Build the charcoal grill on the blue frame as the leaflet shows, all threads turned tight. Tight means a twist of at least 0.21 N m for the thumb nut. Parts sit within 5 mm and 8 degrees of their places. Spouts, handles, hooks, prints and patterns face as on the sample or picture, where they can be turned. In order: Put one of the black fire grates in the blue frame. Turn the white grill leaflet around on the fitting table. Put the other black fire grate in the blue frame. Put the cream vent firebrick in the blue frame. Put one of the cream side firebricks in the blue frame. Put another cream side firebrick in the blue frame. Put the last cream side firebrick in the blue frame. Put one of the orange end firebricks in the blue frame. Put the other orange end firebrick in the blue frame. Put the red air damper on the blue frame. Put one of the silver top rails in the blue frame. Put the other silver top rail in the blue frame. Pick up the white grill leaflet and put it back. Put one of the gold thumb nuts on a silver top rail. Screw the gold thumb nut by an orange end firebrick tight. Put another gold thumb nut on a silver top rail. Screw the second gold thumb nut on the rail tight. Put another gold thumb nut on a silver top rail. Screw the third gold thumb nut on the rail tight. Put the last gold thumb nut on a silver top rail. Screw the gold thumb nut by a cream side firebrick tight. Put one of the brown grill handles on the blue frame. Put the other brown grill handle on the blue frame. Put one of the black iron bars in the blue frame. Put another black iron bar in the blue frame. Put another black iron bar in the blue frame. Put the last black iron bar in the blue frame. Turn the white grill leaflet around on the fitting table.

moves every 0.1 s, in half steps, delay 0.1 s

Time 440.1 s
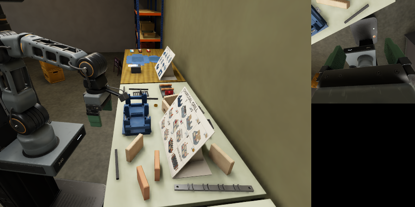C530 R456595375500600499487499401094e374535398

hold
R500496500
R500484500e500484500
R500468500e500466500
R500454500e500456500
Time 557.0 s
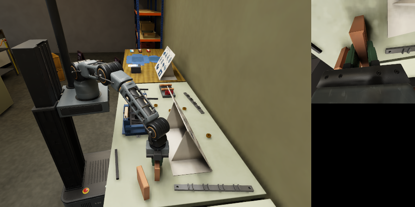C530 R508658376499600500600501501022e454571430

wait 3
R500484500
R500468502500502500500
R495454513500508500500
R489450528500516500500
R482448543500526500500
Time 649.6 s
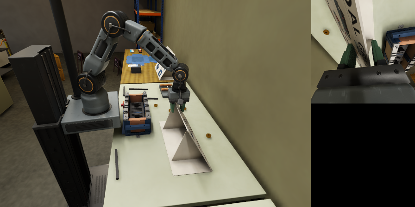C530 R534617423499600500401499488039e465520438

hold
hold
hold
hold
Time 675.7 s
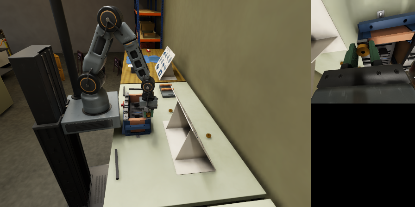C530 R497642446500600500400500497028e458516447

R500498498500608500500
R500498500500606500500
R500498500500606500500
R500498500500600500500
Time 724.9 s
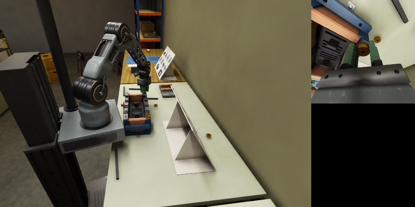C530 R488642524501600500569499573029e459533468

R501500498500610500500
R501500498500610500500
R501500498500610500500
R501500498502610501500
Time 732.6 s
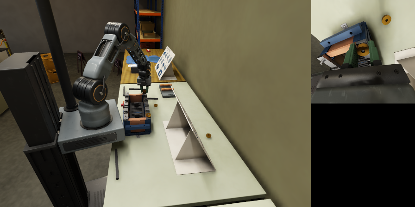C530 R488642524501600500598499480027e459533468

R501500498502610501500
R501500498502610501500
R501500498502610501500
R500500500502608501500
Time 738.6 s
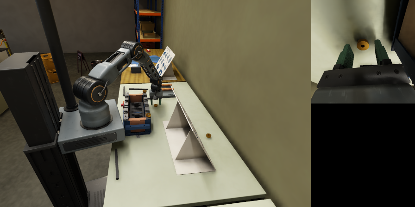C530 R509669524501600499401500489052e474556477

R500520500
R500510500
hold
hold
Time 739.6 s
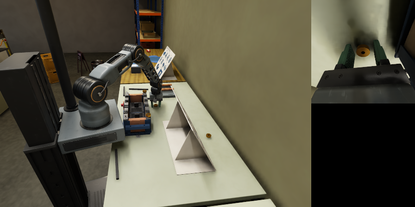C530 R509674524501600499401500489042e475560478

R500500500500500500467
hold
hold
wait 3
R500484500
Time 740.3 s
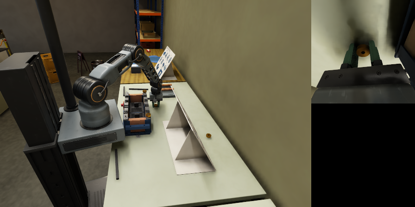C530 R509674524501600499401500489029e475560478

R500466500
R498440499500498500500
R496420499500496500500
R492402499499490502500
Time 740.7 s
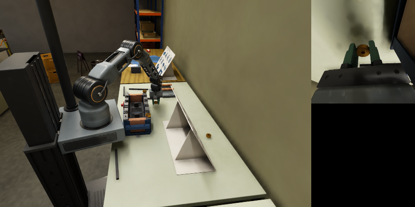C530 R509665524501600499401501488029e474555476

R487394500499482502500
R480396497500474500500
R474406497500468500500
R471422498500464500500
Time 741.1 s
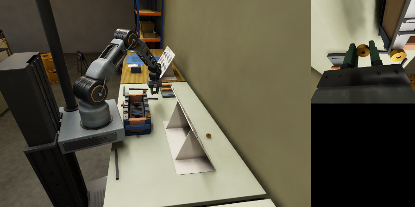C530 R506643523501600500404501473029e468540470

R471438498499462502500
R471454498499462502500
R469464497500462500500
R469472497500462500500
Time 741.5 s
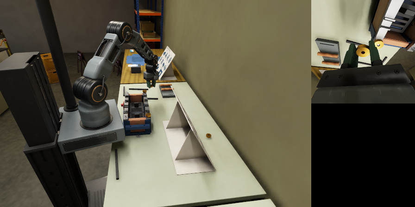C530 R499630523500600499415500447029e462531465

R471478498500462500500
R471484498500462500500
R469490497500462500500
R471492498500462500500
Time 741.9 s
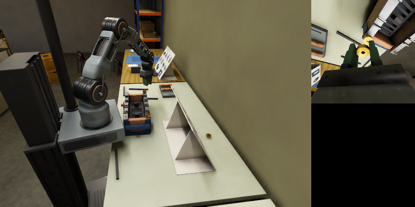C530 R493626523501600500433500426029e458527462

R471496498499462502500
R471498498499462502500
R469500497500462500500
R469502497500462500500
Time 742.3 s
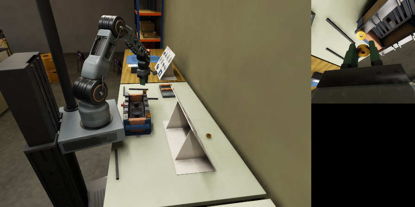C530 R486625522500600499457499410029e455525461

R469502497500462500500
R471504498500462500500
R469506497500462500500
R470508495500462500500
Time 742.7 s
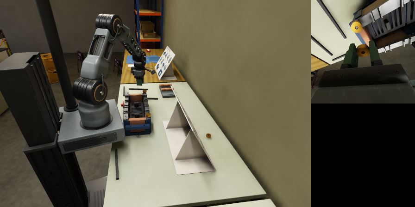C530 R480626522501600499484499401029e452524460

R472506496500462500500
R471506498500462500500
R471506498502462501500
R469508497502462501500
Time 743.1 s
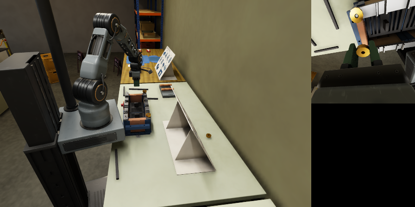C530 R473628521501600500512499401029e449523460

R469508497500462500500
R469508497498462499500
R471508498500462500500
R472510496500462500500
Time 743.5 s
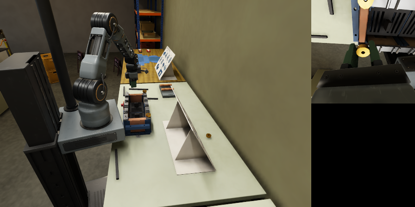C530 R467629521501600500540499408029e447522460

R470512495500462500500
R469512497500462500500
R471514498499464502500
R475516497499468502500
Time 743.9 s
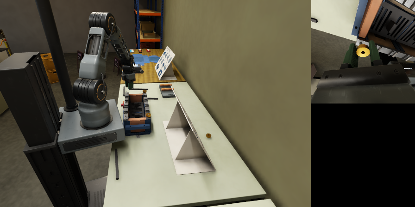C530 R460632520501600500564500423029e444522461

R477516498500472500500
R484516498500480500500
R490514498502486501500
R496510499
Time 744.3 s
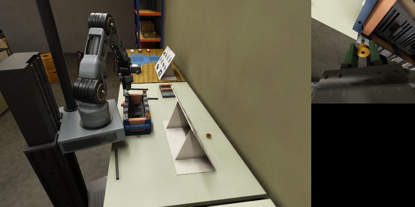C530 R456636520500600500577500436029e443523463

R498502499500498500500
hold
hold
R500500500
R500504500501500498500
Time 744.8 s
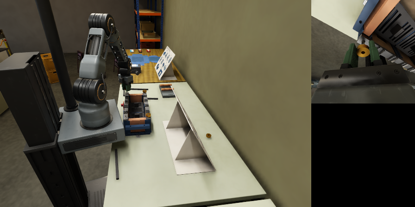C530 R456636520500600500578500438029e443523463

R500510500
R500512500
R500512500
R500510500
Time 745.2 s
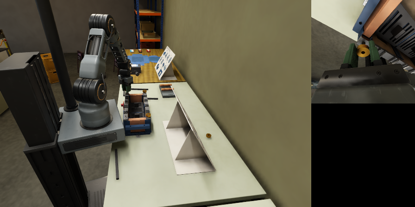C530 R456638520501600500578499438029e443524464

R500510500
R500512500
R501512498
R501510498
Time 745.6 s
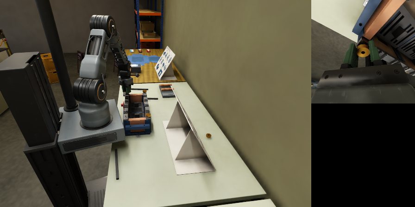C530 R456641520501600500578499438029e443525466

hold
R500502500
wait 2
R500502500500526500500
R500502500500558500500
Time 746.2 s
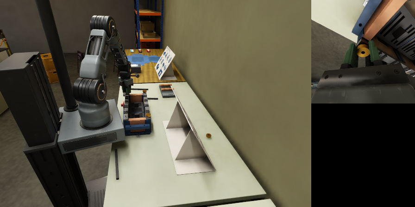C530 R456642520501600500578499438029e443526466

R500502500500582500500
R500502500500596500500
R500502500500604500500
R500502500502606501500
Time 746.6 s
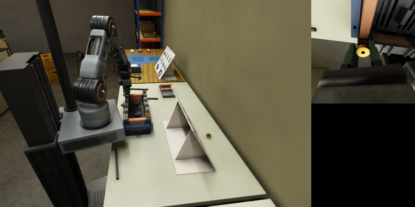C530 R456642520501600500535500406029e443526466

R500502500502606501500
R500502500502606501500
R500502500502606501500
R500502500502604501500
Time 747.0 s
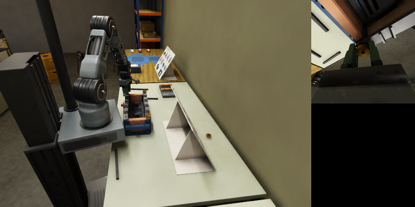C530 R456642520501600500469500405029e443526466

R500502500502604501500
R500502500502604501500
R500502500502592501500
R500502500501574498510
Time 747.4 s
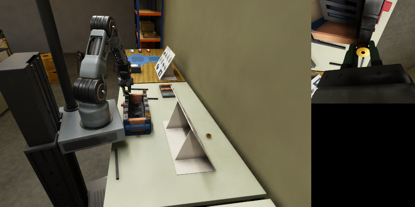C530 R456642520501600500408501461029e443526466

R500502500501542498508
R500502500500516500500
hold
hold
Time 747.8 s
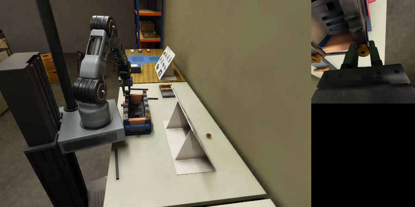C530 R456642520501600500400501494029e443526466

hold
R501498498500494500500
R500498500500470500500
R500500500500442500500
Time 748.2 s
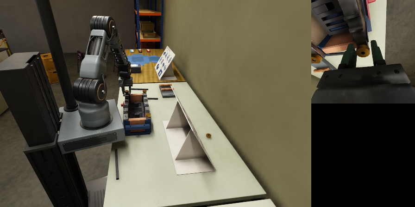C530 R456642520501600500400501493037e443526466

R500500500500416500500
R500500500500400500500
R500500500500392500500
R500500500500390500500
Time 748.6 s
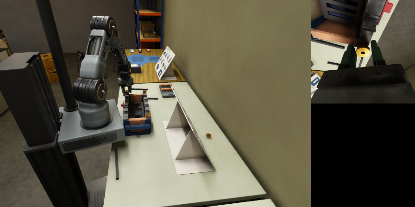C530 R456642520501600500419501441037e443526466

R500500500498390499500
R500500500498390499500
R500500500500390500500
R501500498500392500500
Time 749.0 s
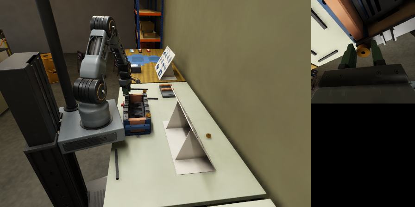C530 R456642520501600500487500401037e443526467

R501500498500392500500
R500500500498390499500
R500500500498390499500
R500500500500390500500
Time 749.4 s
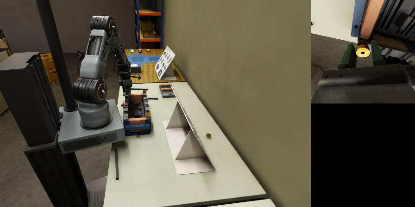C530 R456642520501600500562499422037e443526466

R500500500500390500500
R500498500500390500500
R500500500498390499500
R500500500498392499500
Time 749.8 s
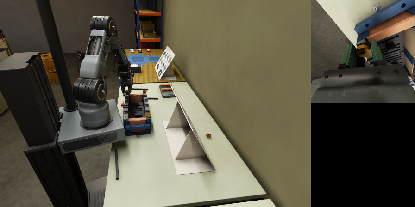C530 R456642520501600500600499491037e443526466

R500500500500390500500
R500500500500390500500
R501500498500392500500
R500500500500390500500
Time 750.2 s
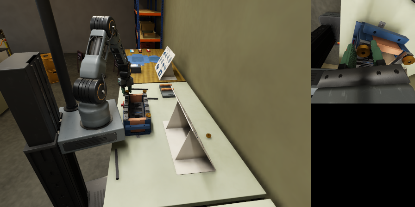C530 R456642520501600500576499566037e443526466

R500500500501390498500
R500500500499390497500
R500498500498390499500
R502498501498390499500
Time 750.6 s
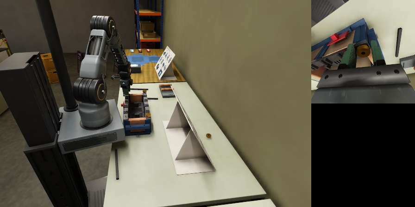C530 R456642520501600500505500600037e443526466

R502500501500392500500
R500500500500394500500
R501500498500406500500
R501500498500424500500
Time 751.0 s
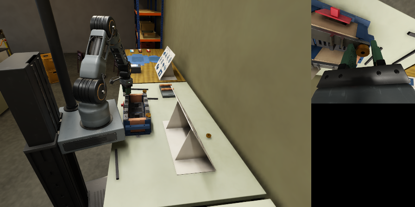C530 R456642520501600500432501574037e443526466

R500500500500456500500
hold
hold
R500500500500500500500
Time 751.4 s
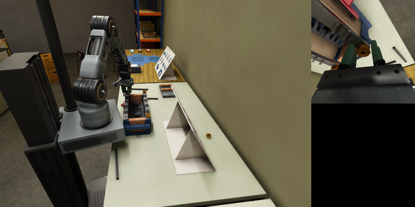C530 R456642520501600500411501545037e443526466

hold
R500500500500500500463
hold
hold
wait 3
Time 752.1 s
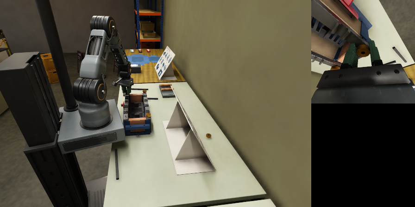C530 R456642520501600500411501545029e443526466

R500500500500506500500
R500500500500530500500
R500500500500558500500
R500500500500584500500
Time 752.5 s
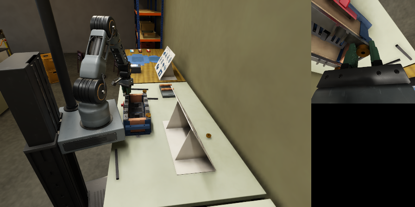C530 R456642520501600500418501558029e443526466

R500500500500600500500
R500500500502608501500
R500500500502610501500
R500500500502610501500
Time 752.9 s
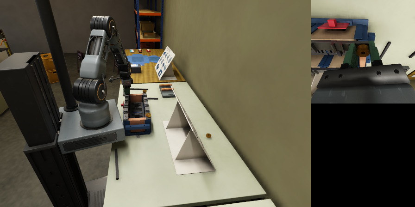C530 R456642520501600500478500597029e443526466

R500500500502610501500
R500500500502610501500
R500500500502610501500
R500500500502610501500
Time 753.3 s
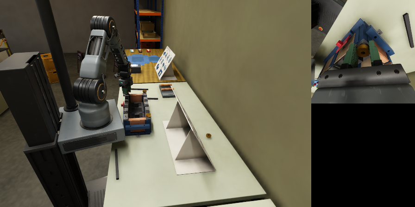C530 R456642520501600499555500584029e443526467

R500498500503610499500
R500498500503608499500
R500498500503608499500
R500498500502610501500
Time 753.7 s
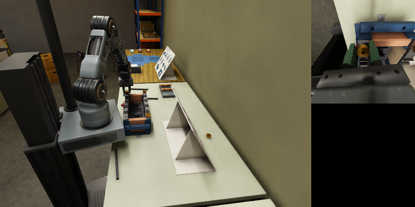C530 R456642520501600500598499519029e443526466

R500498500502610501500
R500498500500610500500
R500498500502610501500
R500498500502610501500
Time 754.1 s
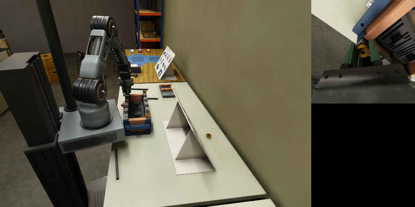C530 R456642520501600500582499442029e443526467

R500498500502610501500
R500498500502610501500
R500498500502610501500
R500498500502610501500
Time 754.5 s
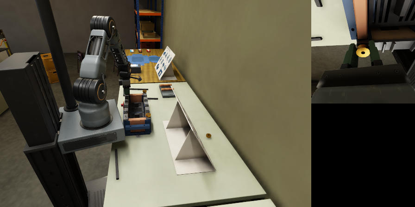C530 R456642520501600500525499403029e443526467

R500498500502610501500
R500498500502610501500
R500498500503610499500
R500498500503610499500
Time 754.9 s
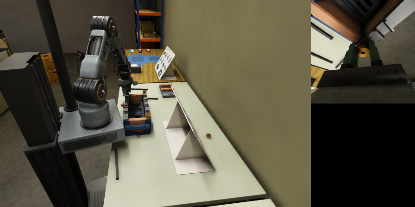C530 R456642520501600499439500421029e443526467

R500498500503606499500
R500498500503594499500
R500498500503576499510
R501498498500544500508
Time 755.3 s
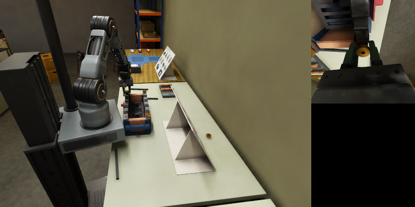C530 R456642520501600500403501475029e443526467

hold
R501498498501502498500
hold
hold
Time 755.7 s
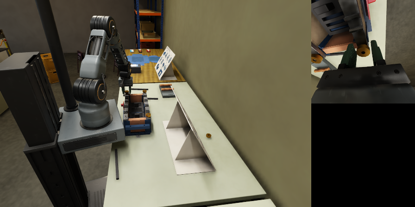C530 R456642520501600500400501495037e443526466

R499500502500494500500
R500500500500470500500
R500500500500442500500
R500500500500416500500
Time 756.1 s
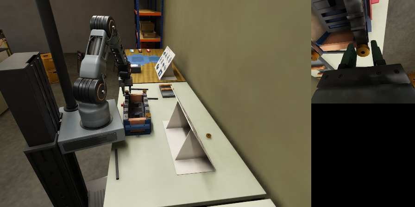C530 R456642520501600500402502480037e443526466

R500500500498400499500
R500500500498392499500
R500500500498390499500
R501500498500390500500
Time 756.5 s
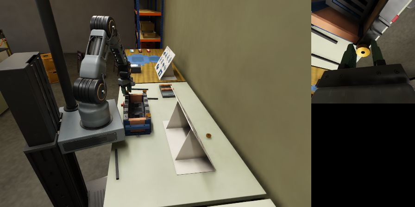C530 R456642520501600500441501419037e443526466

R501500498500390500500
R500498500498392499500
R500498500498392499500
R500500500498390499500
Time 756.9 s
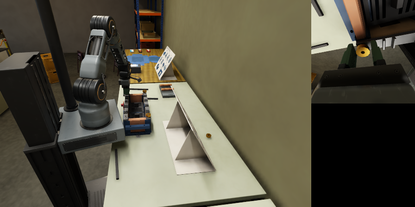C530 R456642520502600500517500401037e443526466

R500500500500390500500
R500500500500390500500
R500500500498390499500
R502500501498390499500
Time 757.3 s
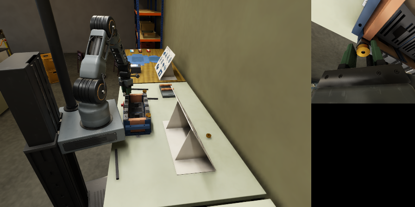C530 R456642520501600500583499444037e443526466

R500500500498390499500
R501500498500390500500
R500500500500390500500
R500500500498390499500
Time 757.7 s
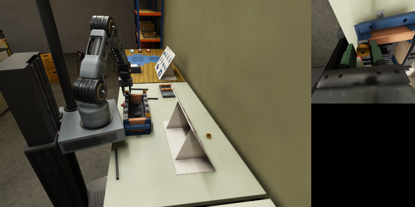C530 R456642520501600500598499521037e443526466

R500500500498390499500
R500500500500392500500
R500500500500392500500
R500500500498390499500
